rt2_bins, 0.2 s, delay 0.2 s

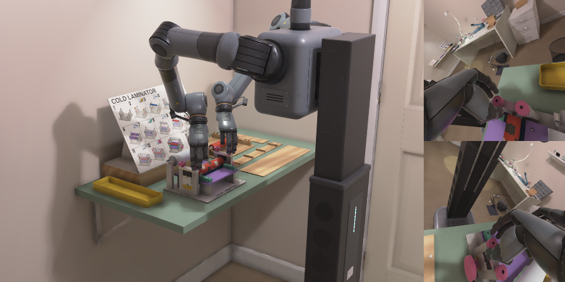R 384 -123 128, 0 -1 -100, -67 74 -1, 32, tips 17 22 123, 26 71 124, 6 71 125, -13 40 66. L 387 88 127, 0 -1 -100, 68 -73 1, 32, tips 17 -23 123, 26 -71 125, 6 -71 125, -13 -40 66. Base. Camera -740 1518 799, 56 -77 -31, -80 -59 0

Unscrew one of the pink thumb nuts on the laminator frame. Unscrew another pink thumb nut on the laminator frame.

0 129 129 128 128 128 45 169 128 128 128 128 128 128 128 128 128 128 128 128 129 129 128 129 127 44 169 128 128 128 128 128 128 128 128 128 128 128 128 128 128 128
